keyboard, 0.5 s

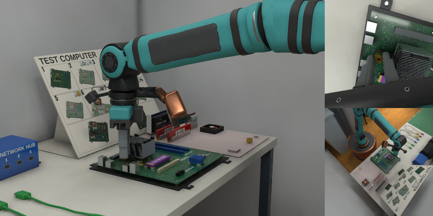R -94 342 1055, 0 100 0, 10 0 100, 17. Camera 388, 0 22 98, 100 1 0

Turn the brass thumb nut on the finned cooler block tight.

> r1 e5 x16
